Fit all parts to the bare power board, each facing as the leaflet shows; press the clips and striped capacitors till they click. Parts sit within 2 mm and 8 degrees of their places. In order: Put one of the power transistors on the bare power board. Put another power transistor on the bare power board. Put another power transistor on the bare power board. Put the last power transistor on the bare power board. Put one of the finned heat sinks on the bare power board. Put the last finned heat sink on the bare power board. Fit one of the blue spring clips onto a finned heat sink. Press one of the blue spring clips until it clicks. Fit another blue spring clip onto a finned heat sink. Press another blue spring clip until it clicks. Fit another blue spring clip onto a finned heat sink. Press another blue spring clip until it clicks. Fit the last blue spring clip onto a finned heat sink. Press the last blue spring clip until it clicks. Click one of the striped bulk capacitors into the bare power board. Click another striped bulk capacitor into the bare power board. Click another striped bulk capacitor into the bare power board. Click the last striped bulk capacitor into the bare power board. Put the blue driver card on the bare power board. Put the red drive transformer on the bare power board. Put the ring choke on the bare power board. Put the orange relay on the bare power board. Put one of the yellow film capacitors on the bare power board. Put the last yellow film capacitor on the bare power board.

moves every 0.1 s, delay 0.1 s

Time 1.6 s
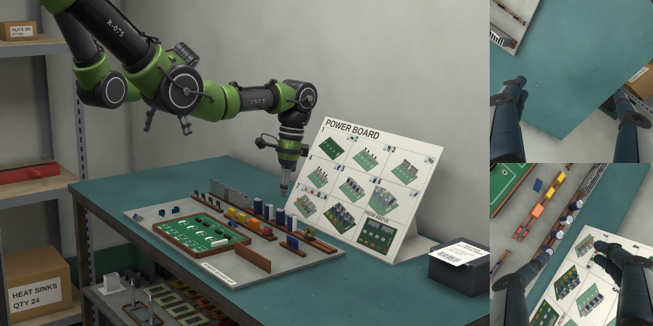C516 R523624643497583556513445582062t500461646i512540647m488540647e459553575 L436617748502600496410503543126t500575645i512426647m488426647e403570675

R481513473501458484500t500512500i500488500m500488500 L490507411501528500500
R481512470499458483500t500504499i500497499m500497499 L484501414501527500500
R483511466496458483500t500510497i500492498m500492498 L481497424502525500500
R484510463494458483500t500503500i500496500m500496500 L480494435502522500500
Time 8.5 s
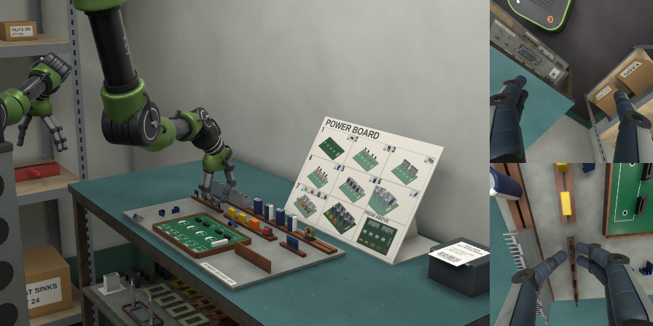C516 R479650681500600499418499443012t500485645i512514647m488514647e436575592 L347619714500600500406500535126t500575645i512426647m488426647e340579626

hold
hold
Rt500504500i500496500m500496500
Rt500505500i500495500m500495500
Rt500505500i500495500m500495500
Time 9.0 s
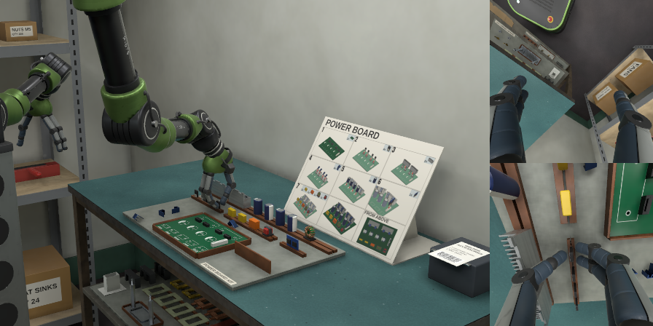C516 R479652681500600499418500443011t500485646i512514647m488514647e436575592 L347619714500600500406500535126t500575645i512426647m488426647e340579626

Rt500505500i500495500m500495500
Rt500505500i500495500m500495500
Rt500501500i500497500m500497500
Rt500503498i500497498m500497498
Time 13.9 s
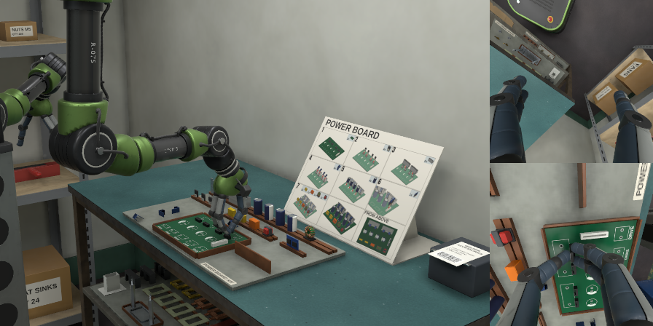C516 R487649626494600495419492442000t500491646i512508647m488508647e418579556 L347619714500600500406500535126t500575645i512426647m488426647e340579627

Rt500497500i500503500m500503500
Rt500496500i500504500m500504500
Rt500496500i500504500m500504500
hold
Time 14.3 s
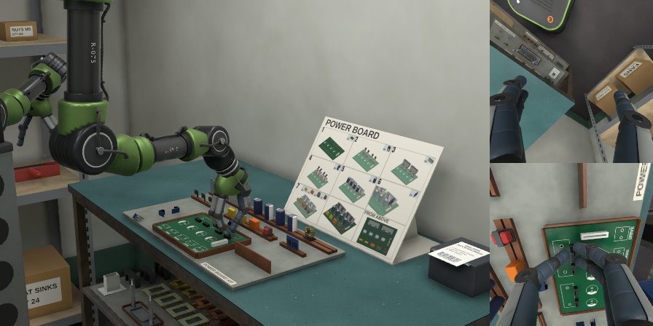C516 R487649626494600495419492442007t500487646i512512647m488512647e419579556 L347619714500600500406500535126t500575645i512426647m488426647e340579627

R499498499t500498500
R499492499
R499486500
R498481505
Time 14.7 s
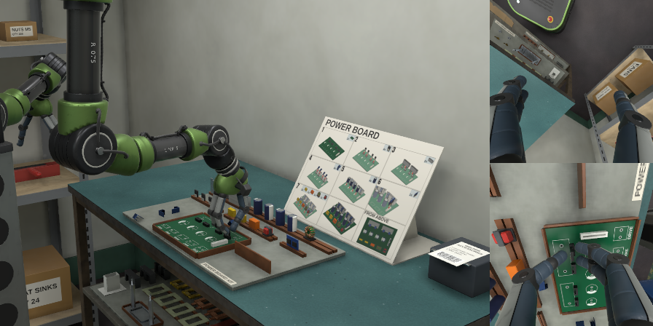C516 R487648626494600495419492442012t500485646i512514647m488514647e418579556 L347619714500600500406500535126t500575645i512426647m488426647e340579627

R497479512
R494482526501500499500
R491486540
R487493555501501499500
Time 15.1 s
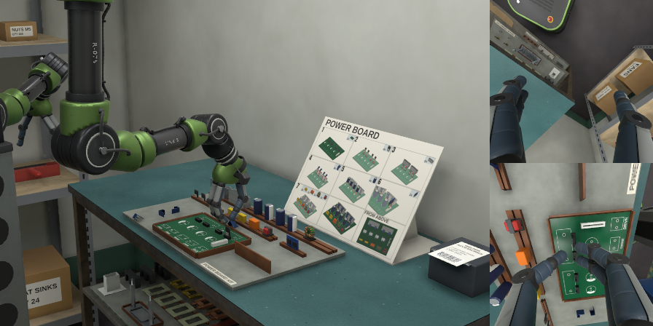C516 R486642631495600495419493442012t500485646i512514647m488514647e420579557 L347619714500600500406500535126t500575645i512426647m488426647e340579627

R484497567502501498500
R482499574502501498500
R481500578502501498500
R481501579503501498500
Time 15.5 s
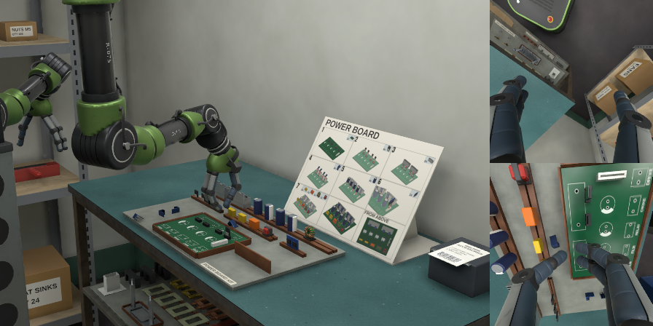C516 R482642652496600496418495443012t500485646i512514647m488514647e427579566 L347619714500600500406500535126t500575645i512426647m488426647e340579627

R481501577503501498500
R482502571
R484502563502500498500
R487503552
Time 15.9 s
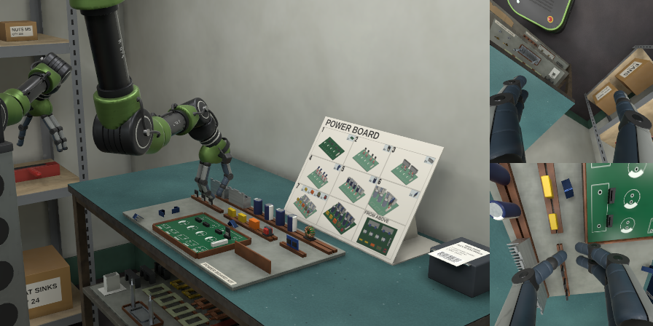C516 R476642676499600498417498444012t500485646i512514647m488514647e433577583 L347619714500600500406500535126t500575645i512426647m488426647e340579627

R490505541
R493507527
R496509515
R498507506501500500500
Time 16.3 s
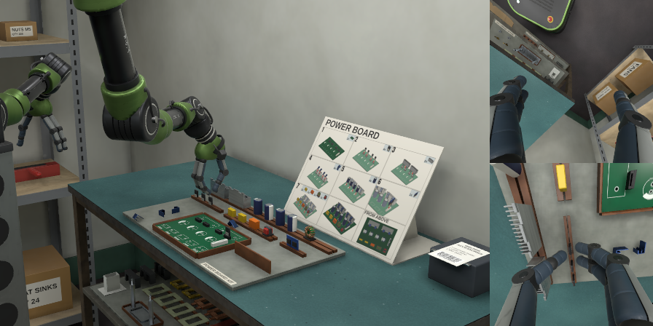C516 R473644689500600499417499444012t500485646i512514647m488514647e435574597 L347619715500600500406500535126t500575645i512426647m488426647e340579626

hold
R500501499
hold
hold
R500504499
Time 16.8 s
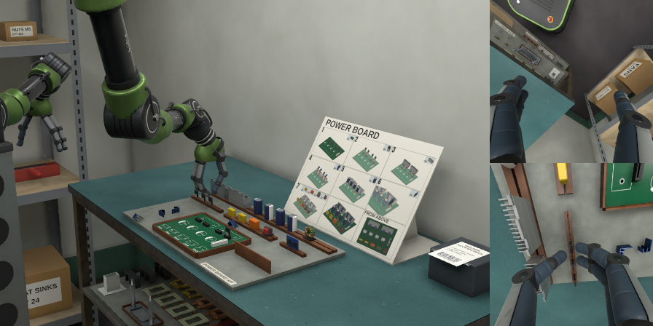C516 R473646690500600500417499444012t500485646i512514647m488514647e436573598 L347619714500600500406500535126t500575645i512426647m488426647e340579626

R501508498
R501512498
R501512498
R500511498501500500500
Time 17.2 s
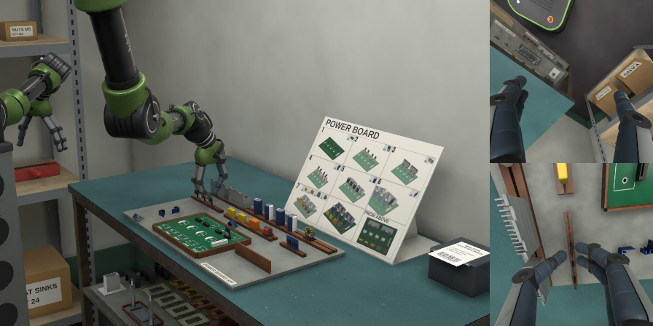C516 R473648690500600500417500444012t500485646i512514647m488514647e436573599 L347619714500600500406500535126t500575645i512426647m488426647e340579626

R500509499
R500507499
hold
R500501499
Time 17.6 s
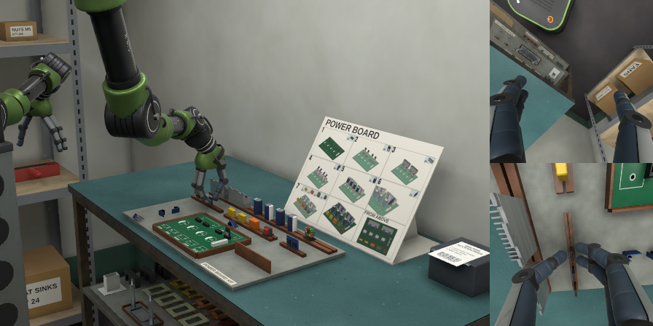C516 R473651690500600500417500444012t500485646i512514647m488514647e436573599 L347619714500600500406500535126t500575645i512426647m488426647e340579626

Rt500505500i500496500m500496500
Ri500495500m500495500
Rt500505500i500495500m500495500
Rt500506500i500495500m500495500
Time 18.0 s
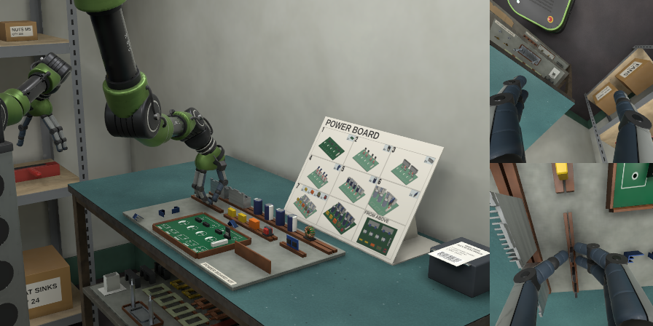C516 R473652690500600500417500444007t500488646i512512647m488512647e436573599 L347619714500600500406500535126t500575645i512426647m488426647e340579626

Rt500505500i500495500m500495500
Rt500501499i500499499m500499499
Rt500504497i500496498m500496498
Rt500506496i500496497m500496497
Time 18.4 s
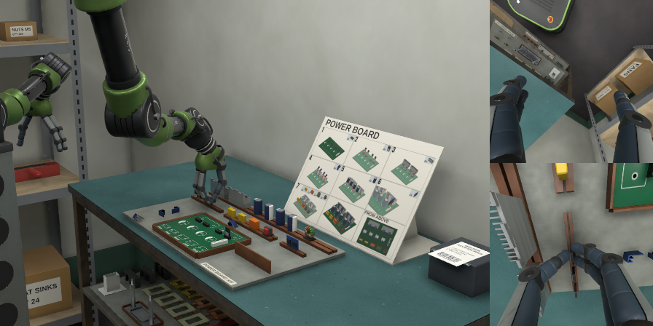C516 R473652690500600500417500444001t500491646i512509647m488509647e436573599 L347619714500600500406500535126t500575645i512426647m488426647e340579626

Rt500506497i500495498m500495498
hold
hold
R500490499
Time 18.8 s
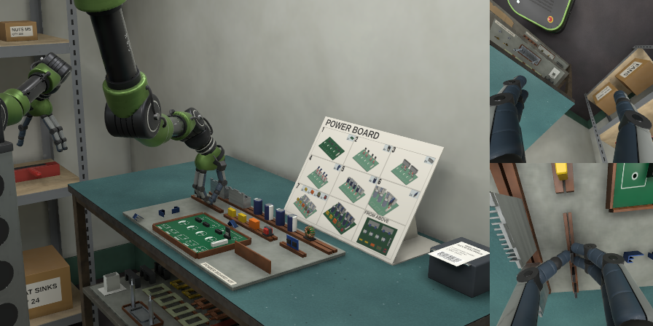C516 R473652690500600500417500444000t500491645i512508646m488509646e436573599 L347619714500600500406500535126t500575645i512426647m488426647e340579626

R500481498
R501471492
R502467482499500500500
R504470466499500501500
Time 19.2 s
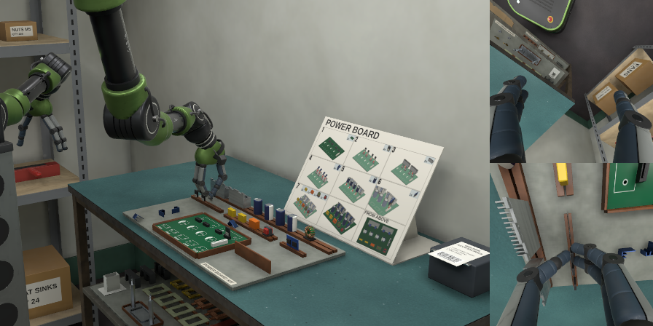C516 R473646689500600500417500444000t500491645i512508646m488508646e436573598 L347619715500600500406500535126t500575645i512426647m488426647e340579626

R507477450
R509487434499500502500
R511496423499500502500
R512502417498500502500
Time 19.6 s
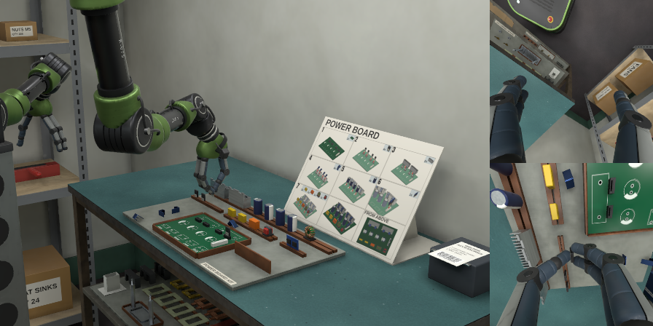C516 R475639673499600500417499444000t500491645i512508646m488508646e433577585 L347619714500600500406500535126t500575645i512426647m488426647e340579626

R512504416498500502500
R511505422
R509506431
R507507444499500501500
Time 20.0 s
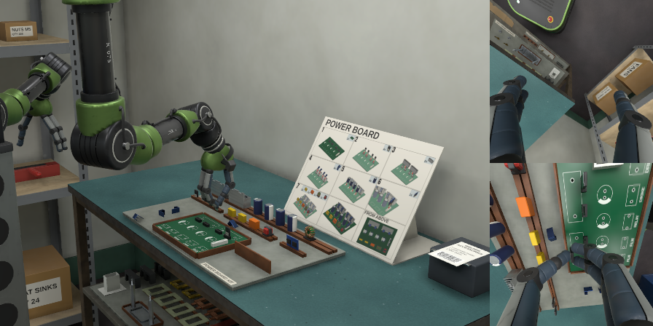C516 R479641648496600498417496444000t500491645i512508646m488508646e427579565 L347619714500600500406500535126t500575645i512426647m488426647e340579627

R505509457
R503512473
R501514485499500500500
R500511494
